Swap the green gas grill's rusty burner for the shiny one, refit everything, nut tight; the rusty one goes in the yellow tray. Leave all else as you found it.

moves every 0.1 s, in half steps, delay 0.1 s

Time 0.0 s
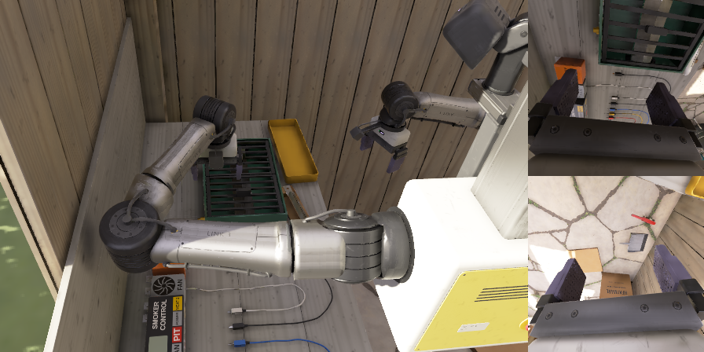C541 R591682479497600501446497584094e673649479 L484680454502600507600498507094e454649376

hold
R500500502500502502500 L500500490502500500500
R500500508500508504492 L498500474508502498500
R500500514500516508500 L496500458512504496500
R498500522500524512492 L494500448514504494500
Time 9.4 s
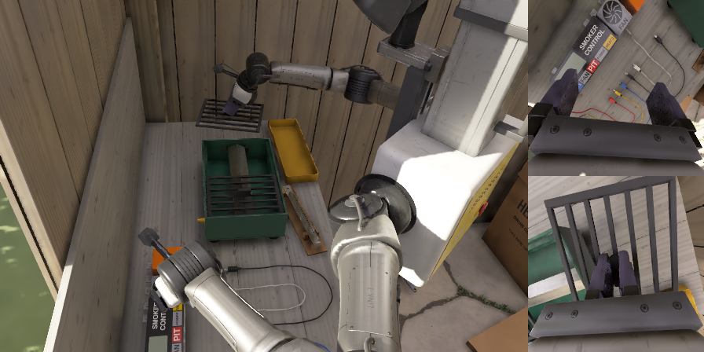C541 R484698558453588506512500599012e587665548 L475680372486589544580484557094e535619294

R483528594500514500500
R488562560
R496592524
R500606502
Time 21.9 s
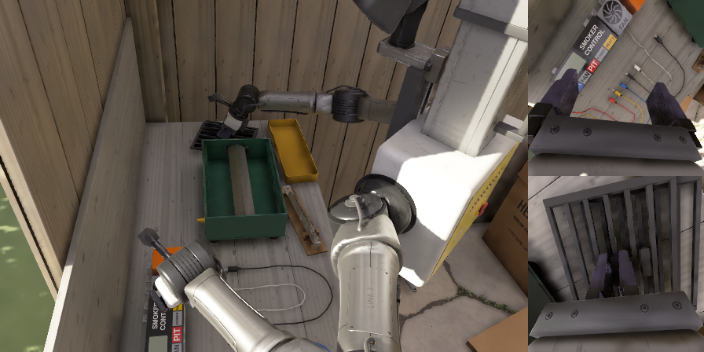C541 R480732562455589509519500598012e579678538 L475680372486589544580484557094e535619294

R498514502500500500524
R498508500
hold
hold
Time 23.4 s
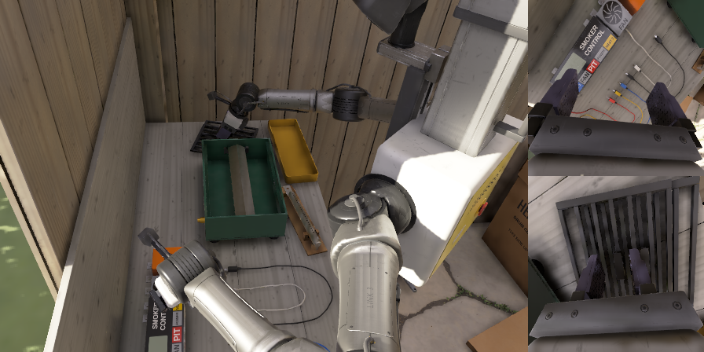C541 R480725562454589506512500599041e580675540 L474680372486589544580484557094e535619294

R504436482498464500503
R504440480498462500500
R504446474500462500503
R506454468500462500500
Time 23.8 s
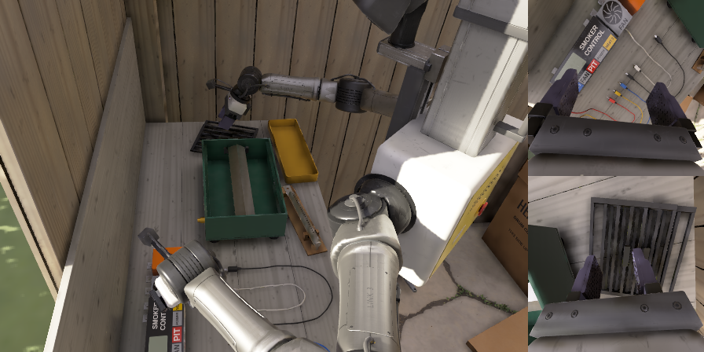C541 R481711557454589493484500599047e582670543 L474680372486589544580484557094e535619294

R508462464500462500503
R510470458500462500500
R510478452498462500503
R512488444498462500500
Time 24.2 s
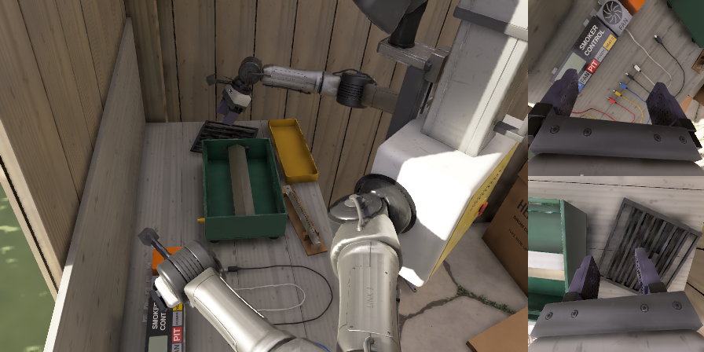C541 R482704549458589480457500590053e582668545 L474680372486589544580484557094e535619294

R514494436500462500503
R518500434500464500500
R516502434498464500503
R516502434498462498500
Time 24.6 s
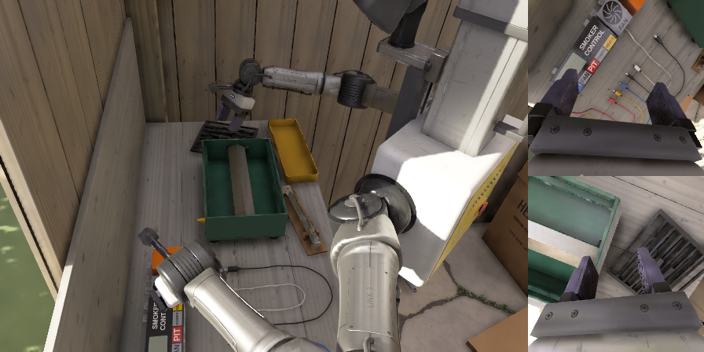C541 R486703535465588469434500575059e583669545 L474680372486589544580484557094e535619294

R516500434500462500503
R516500434500462500500
R518502436500462500500
R518502436500462500500
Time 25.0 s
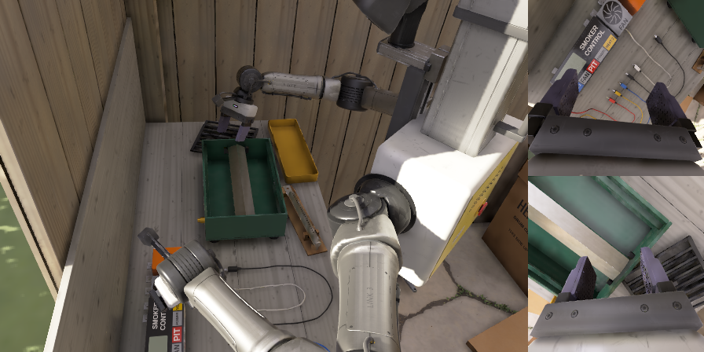C541 R489703521476589460415500553062e582671543 L474680372486589544580484557094e535619294

R516502434498462500505
R516500434498462500500
R518500436500462498503
R518500438500464498500
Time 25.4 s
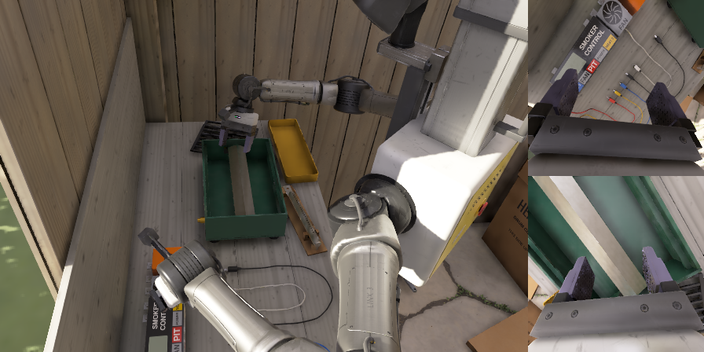C541 R493703507488588455403500526070e578672540 L474680372486589544580484557094e535619294

R516500436500464500503
R516502438500464500500
R516502440500464500500
R512500456500472500500
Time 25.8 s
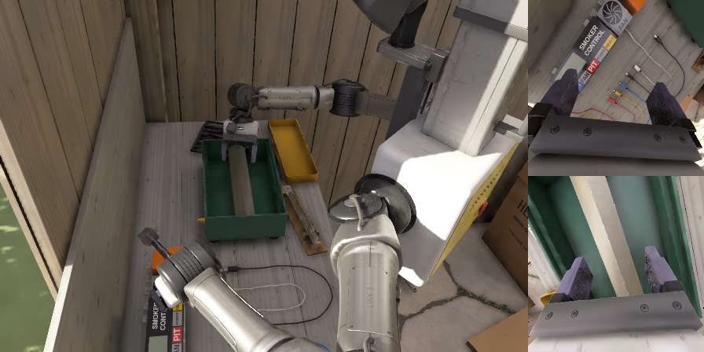C541 R497703493501588453400500499073e574672536 L474680372486589544580484557094e535619294

R508498470498482500500
R504500488
R502500496500498500500
R500500500
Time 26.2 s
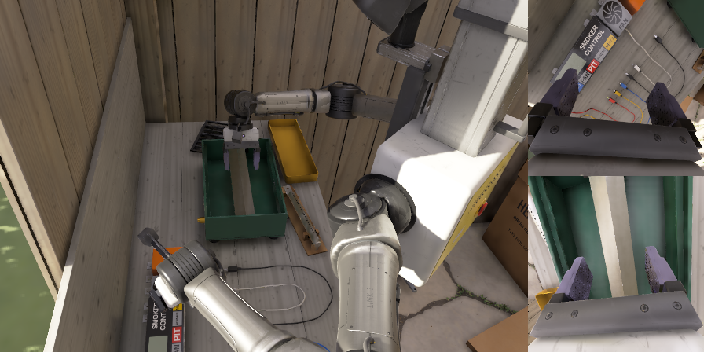C541 R498703487506588453401500487073e572673535 L474680372486589544580484557094e535619294

hold
R500502500
R500512500
R500526500
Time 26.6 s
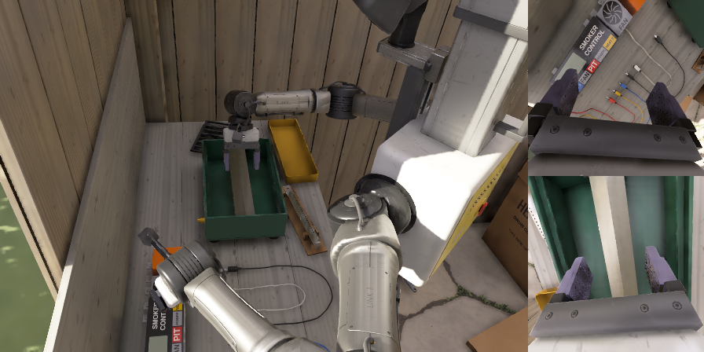C541 R498704487506588454401500487073e573673535 L474680372486589544580484557094e535619294

R500538500
R500544500
R500540500
R500534500
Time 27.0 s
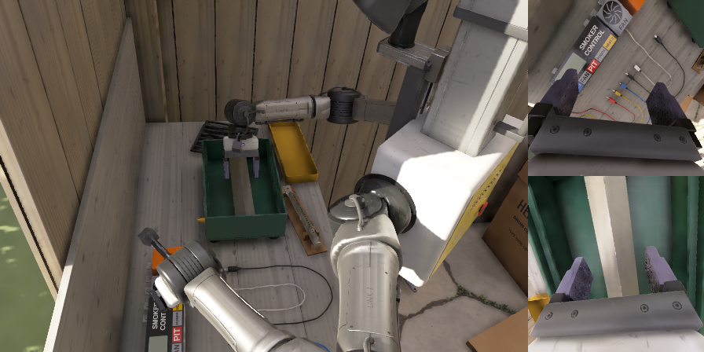C541 R498713487506588453401500487073e573677534 L474680372486589544580484557094e535619294

R500528500
R500524500
R500514500
hold
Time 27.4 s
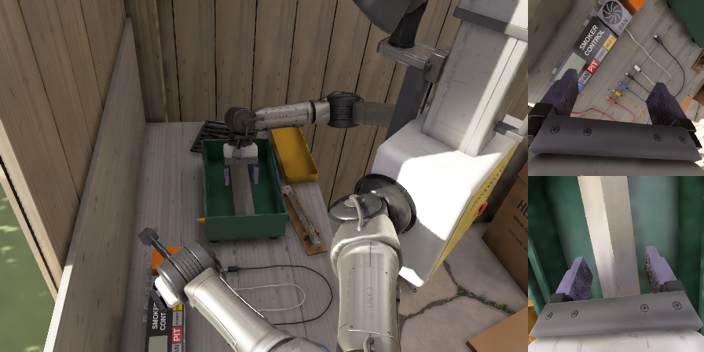C541 R498718487506588453401500487073e574679533 L474680372486589544580484557094e535619294

hold
R500500500500500500460
R500500500500500500460
R500500500500500500460
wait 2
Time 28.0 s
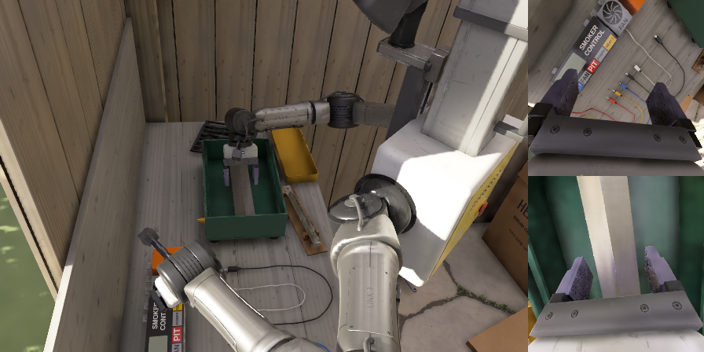C541 R498718487506588453401500487063e574679533 L474680372486589544580484557094e535619294

R500500500500500500460
R500500500500500500460
R500500500500500500490
R500500500500500500490
R500500500500500500490
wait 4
R500482500
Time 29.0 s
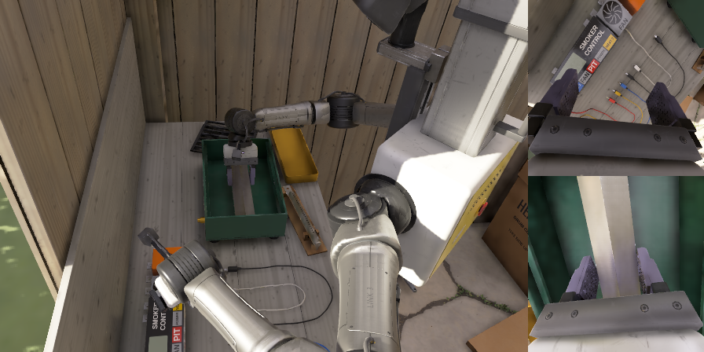C541 R498718487506588453401500487054e574679533 L474680372486589544580484557094e535619294

R500462500
R498438500
R498426498500502500500
R496444490500514500500
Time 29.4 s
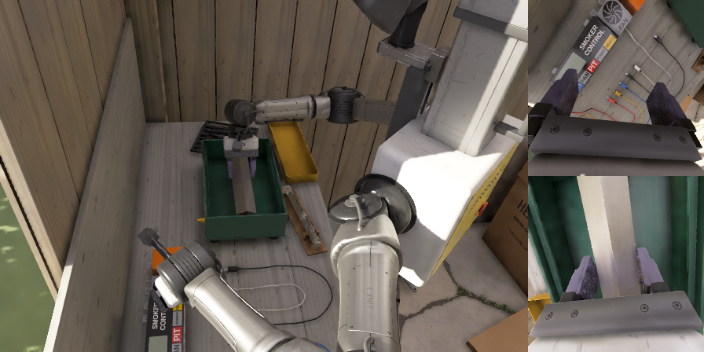C541 R498706487506588454401500488054e573674535 L474680372486589544580484557094e535619294

R494472480500526500500
R492494474500534500500
R490498472500536500500
R490500472498536500500
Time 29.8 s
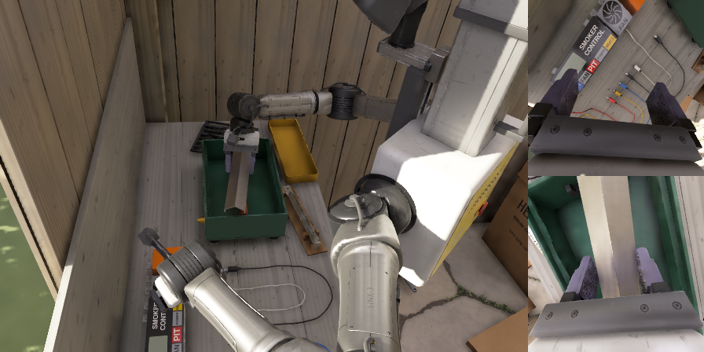C541 R497703482495588454401500511054e573674535 L474680372486589544580484557094e535619294

R490500472500536500500
R492502472500536500500
R490500472500536500500
R490500474500536500500
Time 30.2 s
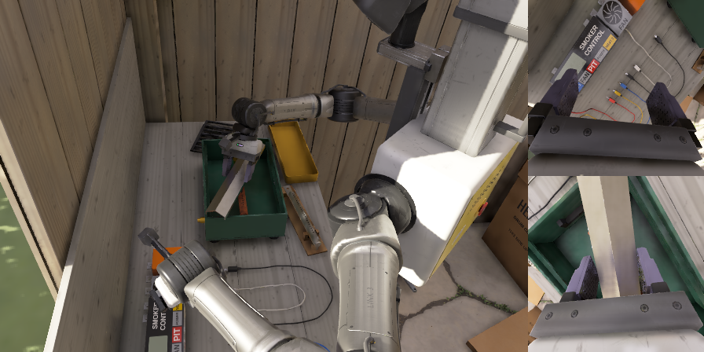C541 R495703476482588457408500538054e573675535 L474680372486589544580484557094e535619294

R490498474500536500500
R492498472500536500500e496512490
R492500472500536502500
R492500472500536500500
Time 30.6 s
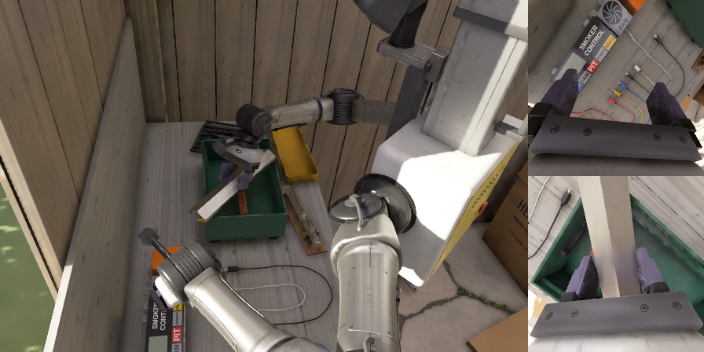C541 R493703470471588463422500562054e572677532 L474680372486589544580484557094e535619294

R492500474500536500500
R490500474500538500500
R492500474500538500500
R492500474500536500500
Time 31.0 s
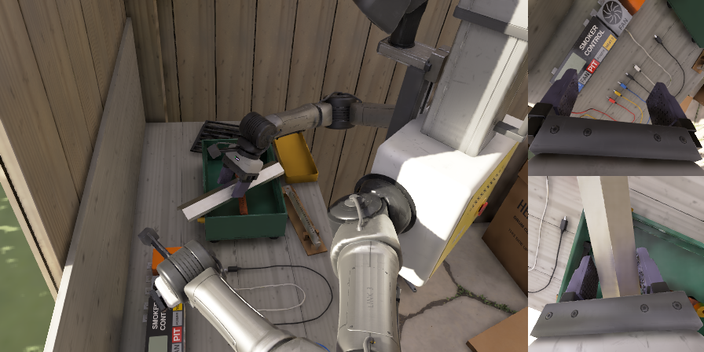C541 R491704464462588473442500582054e569679529 L474680372486589544580484557094e535619294

R492500474500536500500
R492500474500536500500
R494498474500536500500
R494500476500536500500
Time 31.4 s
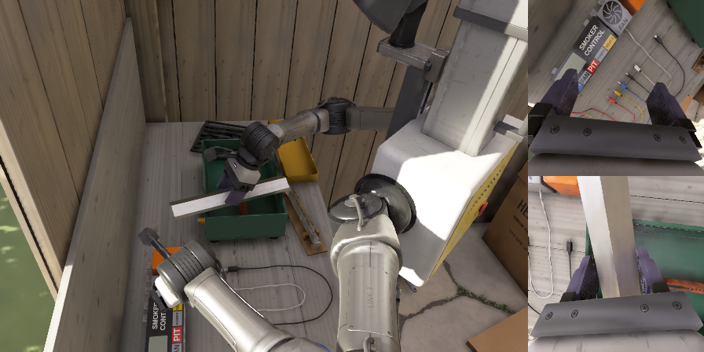C541 R489704458456588485467500594054e565680523 L474680372486589544580484557094e535619294

R494500476500534500500
R494500482500526500500
R496498488500516500500
R498498496500508500500
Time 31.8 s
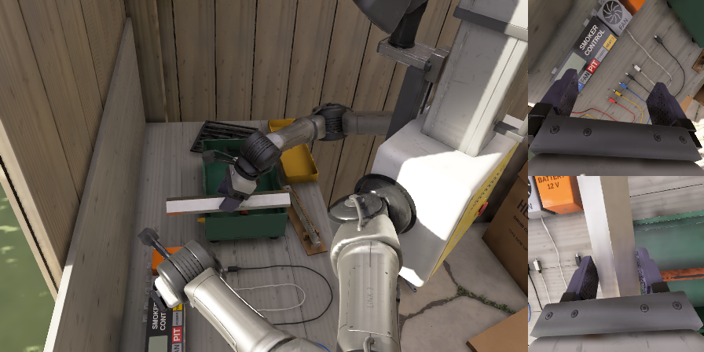C541 R488704454454588493486500599054e562681518 L474680372486589544580484557094e535619294

hold
hold
hold
R500508500
R500516500
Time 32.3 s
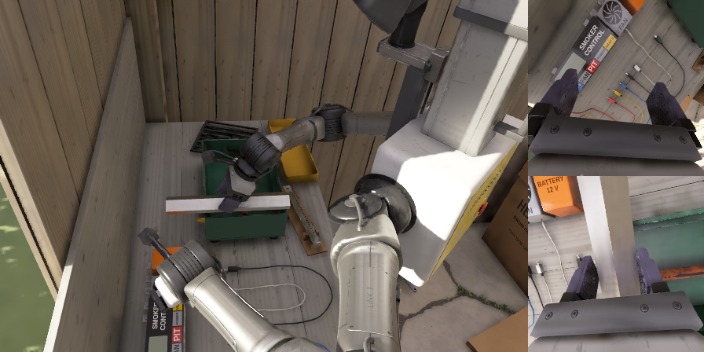C541 R488704454453588494487500599054e562681517 L474680372486589544580484557094e535619294

R502520500
R502518500500500500517
R500510500
hold
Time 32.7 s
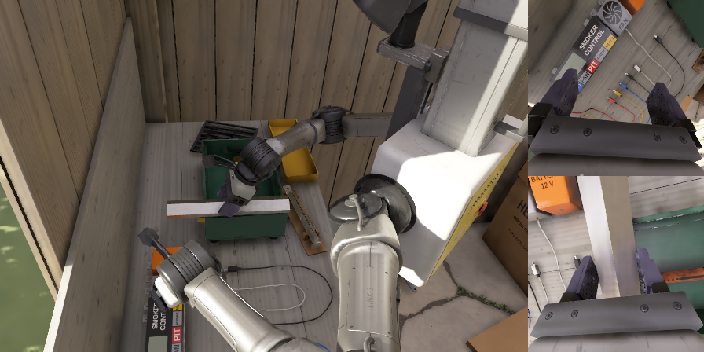C541 R488708454453588494487500599054e562683517 L474680372486589544580484557094e535619294

hold
hold
hold
hold
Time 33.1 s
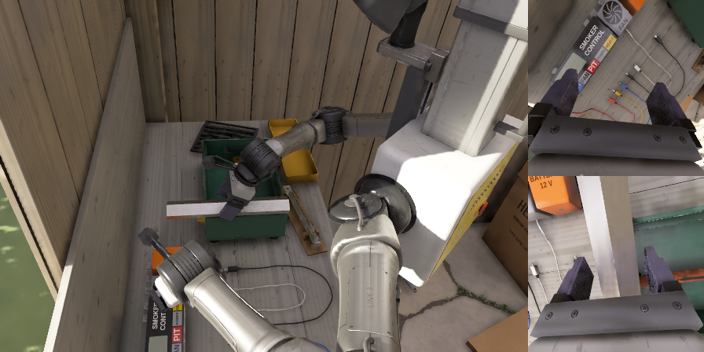C541 R488708454453588494487500599071e562683517 L474680372486589544580484557094e535619294

hold
R500484500
R500468502500498500497
R500454514502494498500
R502452532504490494500
R506466552506480490500
